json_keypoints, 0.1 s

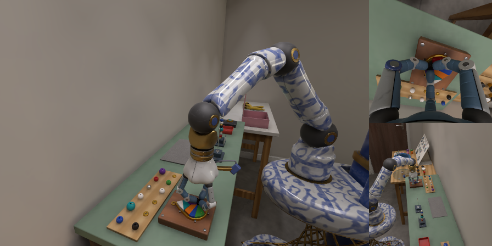R 452 322 35, 1 0 -100, 31 95 0, 11, tips 0 -14 133, 12 7 133, -12 7 133. Base. Camera 397 710 405, 24 -92 -32, -97 -25 1
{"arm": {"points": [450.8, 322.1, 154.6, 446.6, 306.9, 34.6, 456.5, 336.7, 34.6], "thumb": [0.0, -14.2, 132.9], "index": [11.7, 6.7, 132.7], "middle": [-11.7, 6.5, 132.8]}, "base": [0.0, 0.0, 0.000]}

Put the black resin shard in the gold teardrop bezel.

{"arm": {"points": [450.2, 321.5, 152.5, 447.8, 311.7, 32.5, 454.0, 330.7, 32.5], "thumb": [0.0, -11.6, 131.0], "index": [8.5, 4.7, 130.6], "middle": [-8.1, 3.7, 129.9]}, "base": [0.1, 0.1, 0.000]}
